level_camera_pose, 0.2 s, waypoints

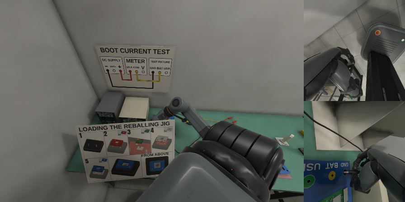R 18 615 407, -30 88 37, -76 1 -65, 0, tips 16 35 108, 25 56 109, 6 45 63, -14 43 57. L -200 722 -197, 92 39 -4, 38 -85 36, 29, tips 17 -15 108, 27 -77 109, 6 -44 75, -13 -40 67. Base. Head -43 45. Camera 1447, 0 70 71, 100 0 0
R504654352470588537424501435000t500500500i500500500m500500500r500500500 L450681201592539496538415536029t500500500i500500500m500500500r500500500 B500500500 E500500

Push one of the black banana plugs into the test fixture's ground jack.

R505654351460583539425494435000t502505498i500495497m500500501 E501500
